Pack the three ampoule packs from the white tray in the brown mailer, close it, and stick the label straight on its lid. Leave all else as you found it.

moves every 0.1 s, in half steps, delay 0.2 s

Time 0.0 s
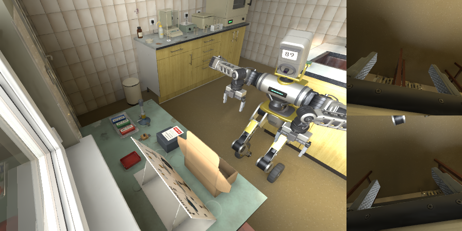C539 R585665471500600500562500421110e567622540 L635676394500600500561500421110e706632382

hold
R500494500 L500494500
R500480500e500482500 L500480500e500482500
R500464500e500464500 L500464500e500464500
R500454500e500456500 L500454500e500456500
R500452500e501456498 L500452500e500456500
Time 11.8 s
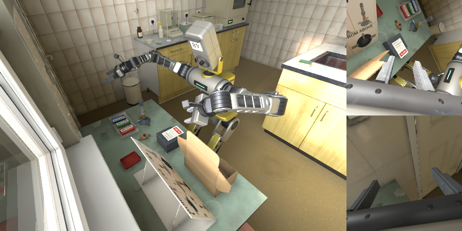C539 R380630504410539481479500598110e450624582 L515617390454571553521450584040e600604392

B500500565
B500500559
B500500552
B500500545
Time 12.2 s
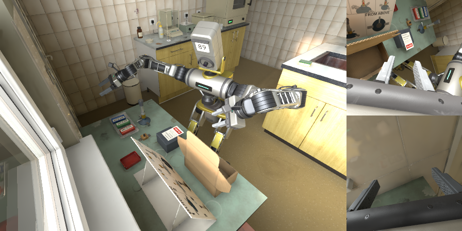C539 R384630468416539463460500591110e437624559 L540617384444571543503450587040e623604403

R501500503 B500500538
L498500499 B500500529
R499500502 L497500501500502500500 B500500520
L497500501 B500500511
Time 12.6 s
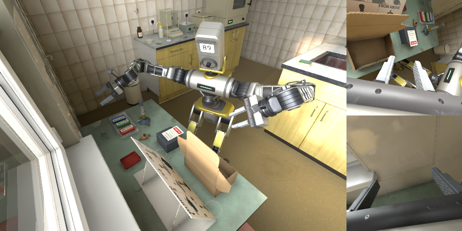C539 R390630449421539454450500586110e433624547 L554617383439571536493450586040e633604411

R498500504
L498500499
R500500500
L500500500
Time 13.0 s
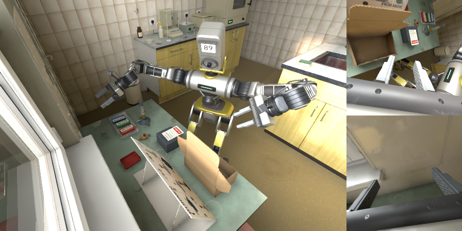C539 R392630445422539451447500585110e432624542 L557617383439571535492450586040e636604413

hold
hold
hold
R508520508506500492497
R516546518512500481500
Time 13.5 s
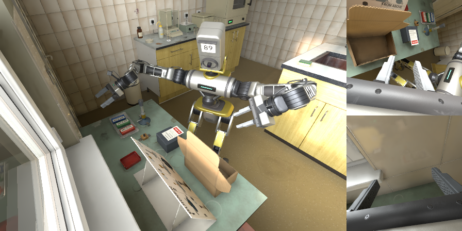C539 R392630445422539451447500585110e432624542 L557617383439571535492450586040e636604413

R524568526518498473493
R531586533521498466486
R535598539526498459500
R539602541528498455492
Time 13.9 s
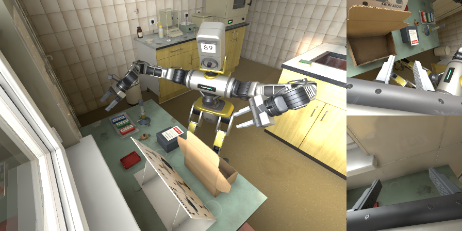C539 R396641449430556456446500584093e432626544 L557617383439571535492450586040e636604413

R541604542528498455500
R543602542529498458494
R539594541526498461500
R534582537522500464497
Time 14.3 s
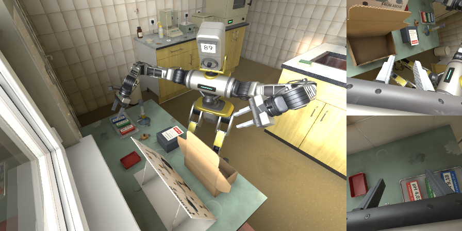C539 R406667460457586472445499583079e432630547 L557617383439571535492450586040e636604413

R527562529518500473500e500500496
R518542519512498481500e500494496
R509518508507498490500e499498497
hold
